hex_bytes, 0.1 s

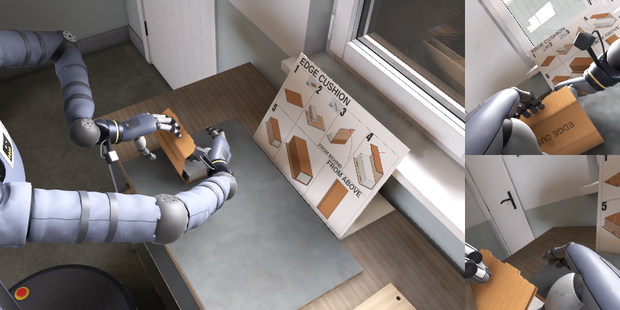R -96 1030 964, -64 48 59, 58 -20 79, 91, tips 17 -3 124, 21 103 125, 4 103 125, -12 104 122, -28 103 103. L -182 971 908, 46 87 19, -74 49 -46, 77, tips 15 -1 124, 21 -92 126, 5 -94 125, -13 -93 122, -27 -94 108. Camera 1091, 0 74 67, 100 0 0

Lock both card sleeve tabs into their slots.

8008008008008008000968008008008008008008008008008008008008008008007FC8038248107FA80B31B8008008008008008007F080A7FF800800800800800800
